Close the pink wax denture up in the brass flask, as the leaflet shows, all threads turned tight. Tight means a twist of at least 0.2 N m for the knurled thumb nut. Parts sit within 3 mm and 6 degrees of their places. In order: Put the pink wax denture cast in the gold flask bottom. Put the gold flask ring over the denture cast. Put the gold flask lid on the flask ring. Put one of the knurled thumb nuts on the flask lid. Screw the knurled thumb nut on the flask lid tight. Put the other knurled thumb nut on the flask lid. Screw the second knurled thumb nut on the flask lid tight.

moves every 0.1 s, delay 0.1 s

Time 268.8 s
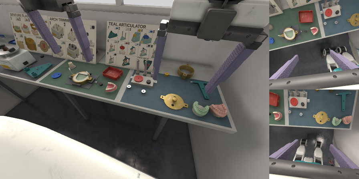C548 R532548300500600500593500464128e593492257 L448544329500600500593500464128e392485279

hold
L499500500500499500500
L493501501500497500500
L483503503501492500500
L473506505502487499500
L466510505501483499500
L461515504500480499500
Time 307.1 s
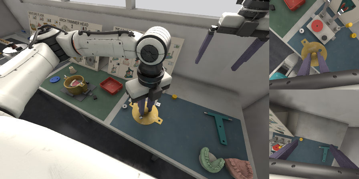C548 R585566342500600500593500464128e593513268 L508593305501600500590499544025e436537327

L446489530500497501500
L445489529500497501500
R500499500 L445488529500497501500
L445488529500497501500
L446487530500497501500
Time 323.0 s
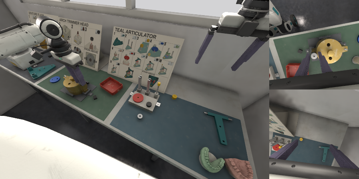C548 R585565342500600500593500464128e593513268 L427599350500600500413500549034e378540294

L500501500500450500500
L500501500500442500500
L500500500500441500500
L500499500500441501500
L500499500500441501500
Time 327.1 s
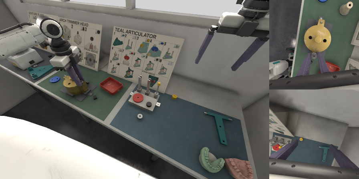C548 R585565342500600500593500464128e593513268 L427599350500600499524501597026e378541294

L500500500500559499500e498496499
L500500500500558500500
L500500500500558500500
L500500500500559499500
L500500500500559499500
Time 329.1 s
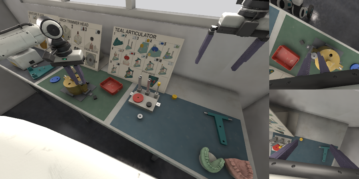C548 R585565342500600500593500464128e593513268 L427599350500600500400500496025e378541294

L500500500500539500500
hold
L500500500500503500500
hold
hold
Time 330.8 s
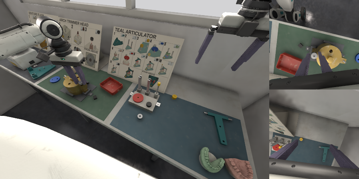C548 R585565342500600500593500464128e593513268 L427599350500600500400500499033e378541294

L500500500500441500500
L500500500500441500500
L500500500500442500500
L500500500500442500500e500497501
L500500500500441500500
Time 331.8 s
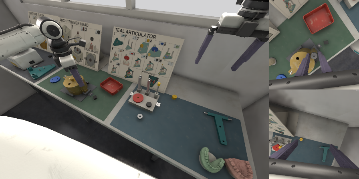C548 R585566342500600500593500464128e593513268 L427600350500600500561500421033e378541294

L500500500500441500500
L501500500500441500500
L500500500500441500500e499498500
L500500500500441500500
L500499500500441500500
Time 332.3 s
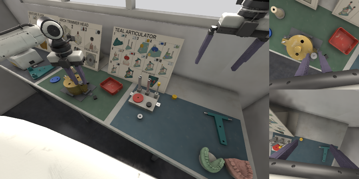C548 R585566342500600500593500464128e593513268 L427600350500600500598501519033e378541294

L500500500500442500500
L500500500500442500500
L500500500500441499500
L500500500500441500500
L500500500500441500500
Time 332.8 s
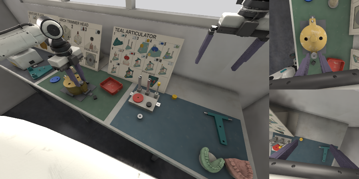C548 R585565342500600500593500464128e593513268 L427599350500600500527500596033e378541294

L501500500500443500500e500498501
L500500500500461500500
hold
L500500500500497500500
L500500500
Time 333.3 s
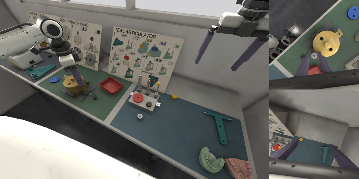C548 R585565342500600500593500464128e593513268 L427599350500600499450500587033e378541294

hold
L500500500500501500467
hold
hold
hold
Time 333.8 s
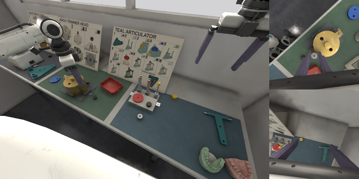C548 R585565342500600500593500464128e593513268 L427599350500600499450500587033e378541294

hold
hold
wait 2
L500500500500501500500
L500500500500520500500
L500500500500543500500
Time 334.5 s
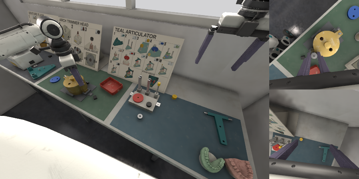C548 R585565342500600500593500464128e593513268 L427599350500600499451500587025e378541294

L500500500500556500500
L500500500500559500500
L500500500500559499500
L500500500500558499500
L500500500500558500500e499497500
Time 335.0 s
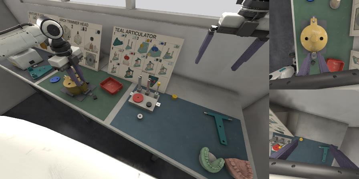C548 R585565342500600500593500464128e593513268 L427599350500600500544500590025e378541294

L500501501500559500500
L500501501500559500500
L500501501500559500500
L501501501500559500500
L501500501500559499500
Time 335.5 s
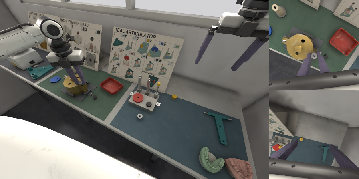C548 R585565342500600500593500464128e593513268 L427599350500600499600500501025e378541294

L501500501500559499500
L501501501500559499500
L501501500501559499500
L501501500500559499500e498497499
L501501500500559500500
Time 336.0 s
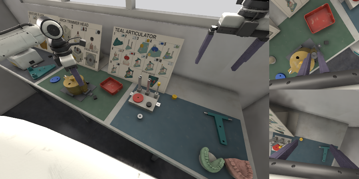C548 R585565342500600500593500464128e593513269 L427599350500600500545500411025e378541294

L501500500500559500500
L501500500500559500500
L501501500500559499500
L501501500500559499500
L501501500500559500500
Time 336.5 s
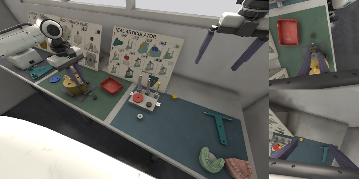C548 R585565342500600500593500464128e593513268 L427599350500600500440500420025e378541294

L501501500500559500500
L501500500500559500500
L501500500500559500500
L501500500500557499500e500497501
L501500500499539500500
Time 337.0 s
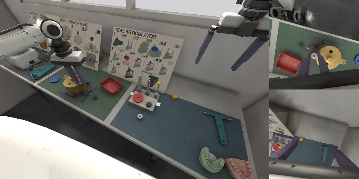C548 R585565342500600500593500464128e593513268 L427599350500600500402500518025e378541294

L500500500500516500500
hold
hold
L501500500500499500510
L501500500500499500508
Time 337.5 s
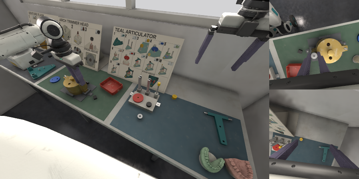C548 R585565342500600500593500464128e593513268 L427599350500600500414500551025e378541294

hold
hold
hold
hold
L499500500500499500500
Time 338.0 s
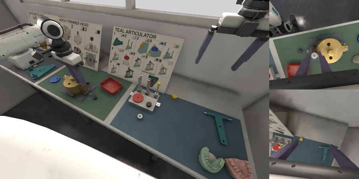C548 R585565342500600500593500464128e593513268 L427599350500600500414500551033e378541294

L499500500500480500500
L500500500500457500500
L500501500500444500500
L500501500500441500500
L500500500500441500500
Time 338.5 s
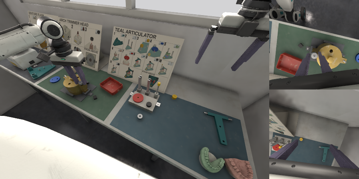C548 R585565342500600500593500464128e593513268 L427600350500600500400500499033e378541294

L500499500500442500500
L500500500500442500500
L500500500500441500500e500498501
L500500500500441500500
L500500500500441500500
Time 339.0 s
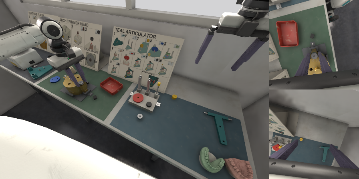C548 R585565342500600500593500464128e593513268 L427600350500600500456500410033e378541294

L499501500499441500500
L499500500499441500500
L500500500500441501500
L501500500500441501500
L501500500500442500500e500498501
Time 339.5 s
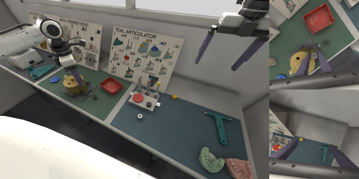C548 R585565342500600500593500464128e593513268 L427599350500600500561500421033e378541294

L500500500500442500500
L500500500500441500500
L500500499500441500500
L500500500500441500500
L500500500500441500500
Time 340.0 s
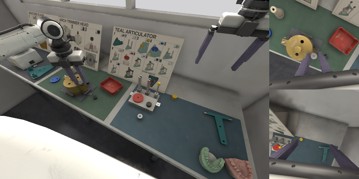C548 R585565342500600500593500464128e593513268 L427600350500600500598500519033e378541294

L500500500500441500500
L500500500500442500500e499497500
L500500500500442500500
L500499500500441500500
L500500500500441500500
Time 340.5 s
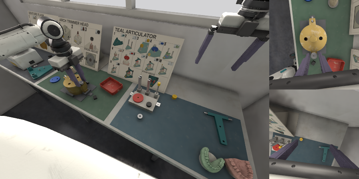C548 R585565342500600500593500464128e593513268 L427600350500600500527501596033e378541294

L500500500500443500500
L500500500500461500500
L500500500500484500500
hold
hold
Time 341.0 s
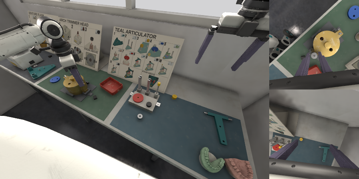C548 R585565342500600500593500464128e593513268 L427599350500600499450501586033e378541294

L500500500500501500467
hold
hold
hold
L500500500500501500500
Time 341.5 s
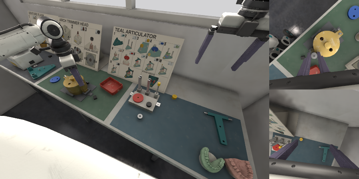C548 R585565342500600500593500464128e593513268 L427600350500600499450501587025e378541294

L500500500500520500500
L500500500500543500500
L500500500500556500500
L500500500500558500500
L500500500500559499500
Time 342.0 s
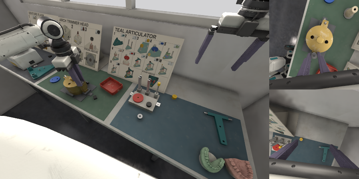C548 R585565342500600500593500464128e593513268 L427600350500600499512501599025e378541294

L500500501500559499500e499497500
L500500501500559500500
L500500501501559500500
L500500501500559499500
L500500501500558499500
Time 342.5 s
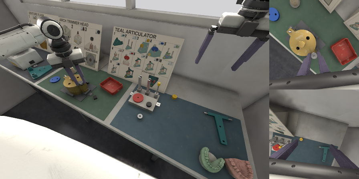C548 R585565342500600500593500464128e593513268 L427600350500600499594500533025e378541294

L500500501501558500500
L501500501501559500500
L501500501500559499500
L501500501500559499500
L501500501500559499500e499497500
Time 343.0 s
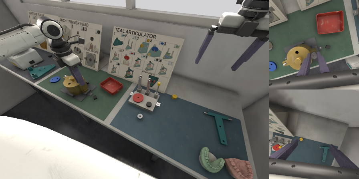C548 R585565342500600500593500464128e593513268 L427600350500600499572500431025e378541294

L501500501500559499500
L501500501500559499500
L501500500500559500500
L501500500500559500500
L501500500500559499500
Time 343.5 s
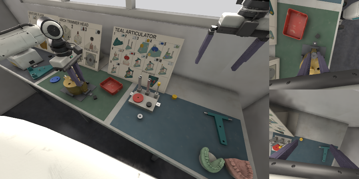C548 R585565342500600500593500464128e593513268 L427600350499600500470499405025e378541294

L501500500500559499500
L501500500500559499500
L501500500500559499500
L501500500500559499500e499497500
L501500500500559499500
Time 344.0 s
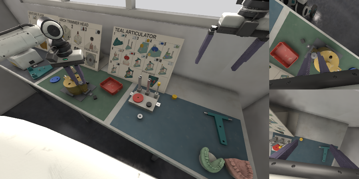C548 R585565342500600500593500464128e593513268 L427600350500600500401499485025e378541294

L501500500500557499500
L501500500500539499500
hold
L500500500500503500500
hold
